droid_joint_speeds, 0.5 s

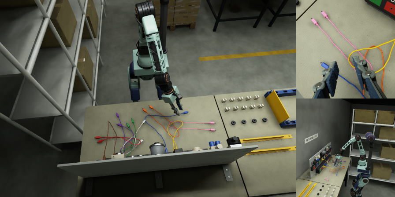R joints 4 14 15 125 39 26 -77, 477 172 155, 27 39 -88, 82 -58 0, 34. Torso joints 377. Base. Camera 993 -42 1164, -53 2 -85, 9 100 -3

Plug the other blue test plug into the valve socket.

[0.36, 0.49, 0.31, -0.12, 0.23, 0.38, -1.47, 0.75, -0.001, 0.000, 0.000, 0.000]
